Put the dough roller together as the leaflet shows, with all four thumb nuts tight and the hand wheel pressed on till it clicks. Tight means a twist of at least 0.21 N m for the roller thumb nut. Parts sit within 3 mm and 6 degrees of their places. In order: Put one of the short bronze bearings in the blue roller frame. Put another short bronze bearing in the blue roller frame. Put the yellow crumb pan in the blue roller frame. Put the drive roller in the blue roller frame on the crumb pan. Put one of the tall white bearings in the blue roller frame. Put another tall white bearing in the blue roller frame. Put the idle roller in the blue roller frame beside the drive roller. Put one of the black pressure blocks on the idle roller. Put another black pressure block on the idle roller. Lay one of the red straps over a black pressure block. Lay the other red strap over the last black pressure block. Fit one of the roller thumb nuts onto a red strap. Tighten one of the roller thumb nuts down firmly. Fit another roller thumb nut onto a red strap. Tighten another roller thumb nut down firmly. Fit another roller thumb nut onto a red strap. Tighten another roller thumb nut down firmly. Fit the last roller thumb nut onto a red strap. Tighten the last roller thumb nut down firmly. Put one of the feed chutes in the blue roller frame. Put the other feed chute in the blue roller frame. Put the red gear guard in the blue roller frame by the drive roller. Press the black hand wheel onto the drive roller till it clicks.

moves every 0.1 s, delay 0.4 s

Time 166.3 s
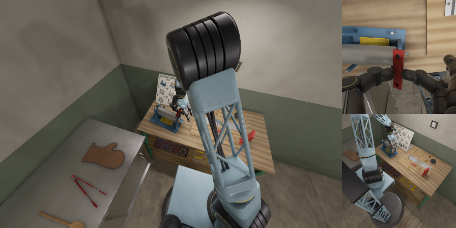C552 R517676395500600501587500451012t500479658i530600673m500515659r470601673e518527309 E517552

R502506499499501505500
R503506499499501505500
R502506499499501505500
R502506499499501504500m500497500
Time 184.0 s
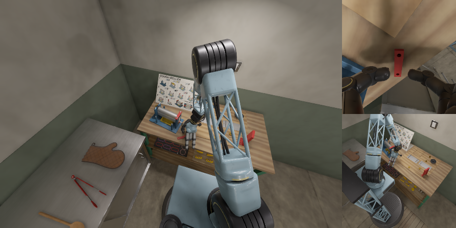C552 R529719367469594486527494404034t500470658i530625657m500528660r470622659e536546339 E517552

R499506499
R499506499
R499506499
R499506498
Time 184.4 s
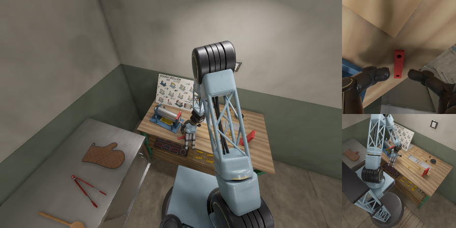C552 R528722366469594486527494404034t500470658i530625657m500528660r470622659e536548340 E517552

R499506498
R500506499
hold
R501502499
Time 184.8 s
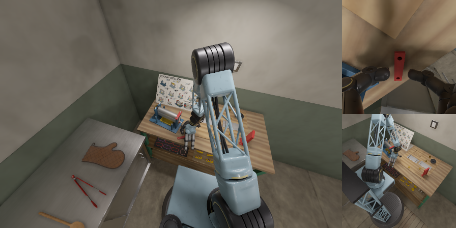C552 R528724366469594486527494404034t500470658i530625657m500528660r470622659e536549341 E517552

hold
hold
R501501500
Rt500503500m500497500r500502498
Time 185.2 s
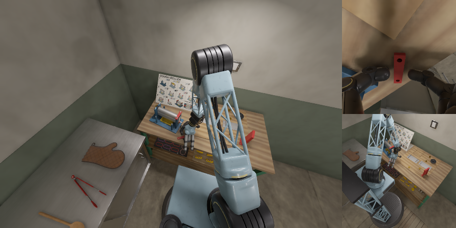C552 R527726366469594486527494404034t500470658i530625657m500528660r470622659e537551343 E517552

Rt500505500m500495500
Rm500495500
Rt500504500m500495500r500503497
Rm500495500
Rt500503500m500495500
